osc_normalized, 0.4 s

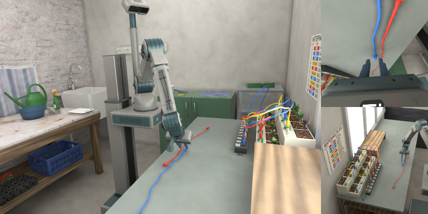R 400 -250 43, -2 65 -76, -100 -3 1, 24. Base. Camera 718 -1151 472, -42 88 -23, 91 42 -6

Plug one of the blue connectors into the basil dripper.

[0.007, 0.150, -0.070, 0.000, 0.000, 0.000, 0.56, 0.000, 0.000, 0.000]
